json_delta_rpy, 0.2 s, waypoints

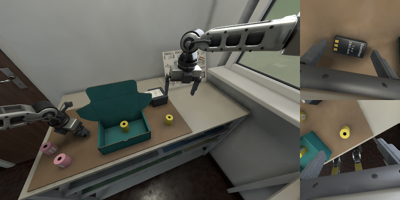R 485 -136 238, 0 0 -100, 0 -100 0, 110. L 398 381 40, 17 -3 -99, -17 -99 0, 95. Base. Head 0 43. Camera 123 0 527, 73 0 -68, 0 -100 0

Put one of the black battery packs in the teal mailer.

{"right": {"position": {"x": 0.0, "y": -0.1, "z": 0.0}}, "left": {"position": {"x": 1.9, "y": 0.0, "z": -12.0}, "rotation": {"roll": 0.0, "pitch": -0.5, "yaw": 0.3}}, "base": {"forward": -0.2, "left": 0.0, "turn_left": 0.0}}
